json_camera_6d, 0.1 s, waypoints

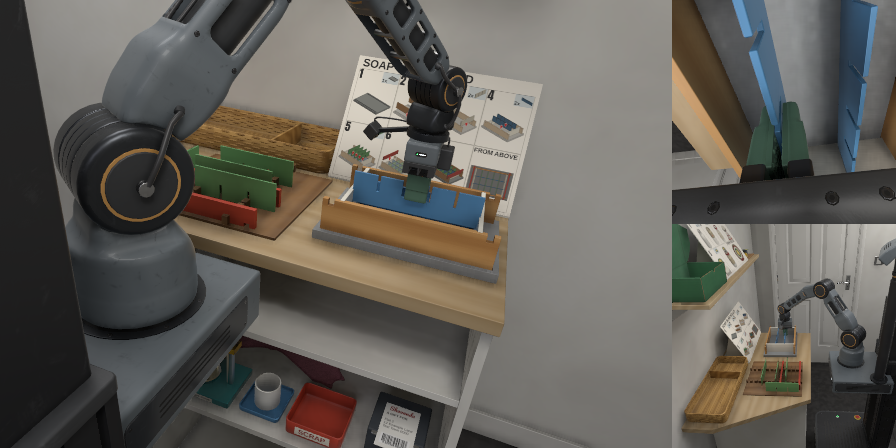R 144 -54 835, -10 89 45, 31 -41 86, 4. Base. Camera 415, 11 -88 -46
{"arm": {"position": [0.144, -0.054, 0.835], "rotation": [-0.947, -0.223, 0.233, 0.307, -0.407, 0.860], "gripper": 0.004}, "base": [0.000, 0.000, 0.000]}

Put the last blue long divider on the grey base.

{"arm": {"position": [0.141, -0.034, 0.847], "rotation": [-0.947, -0.221, 0.233, 0.307, -0.409, 0.860], "gripper": 0.000}, "base": [0.000, 0.000, 0.000]}
